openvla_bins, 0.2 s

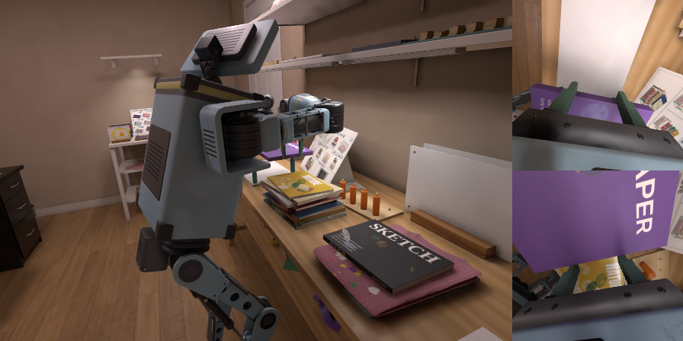R 160 -68 1279, 8 96 26, 95 -16 28, 69. L 65 -152 1551, 4 94 35, 95 -15 28, 71. Base. Camera 535, -7 -95 -31

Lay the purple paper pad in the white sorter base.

128 128 128 128 128 128 162 128 128 128 128 128 128 163 136 154 138
